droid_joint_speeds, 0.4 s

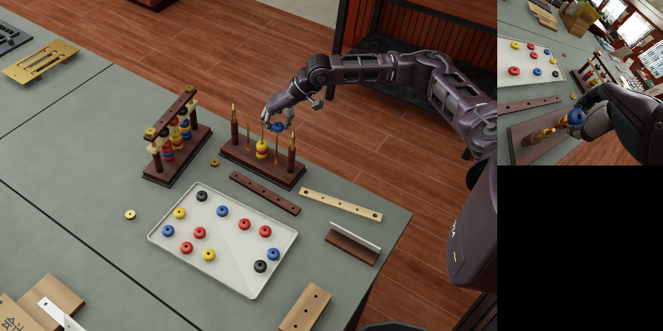R joints 57 71 -59 89 79 -52 1, 531 -370 184, -1 0 -100, 97 25 -1, 27, tips 12 19 105, 20 58 106, 5 59 105, -9 35 49, -18 35 44. Torso joints 718. Base. Camera 366 533 1061, 18 -64 -75, -97 -26 -1

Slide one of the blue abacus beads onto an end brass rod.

[-0.16, -0.09, -0.20, -0.17, -0.04, 0.37, -0.06, 0.69, 0.000, -0.019, 0.004, 0.002, 0.009, 0.002, 0.001, 0.015, 0.005, 0.000, 0.000, 0.000, 0.000, 0.000, 0.000, 0.002, 0.000, 0.000, 0.000]
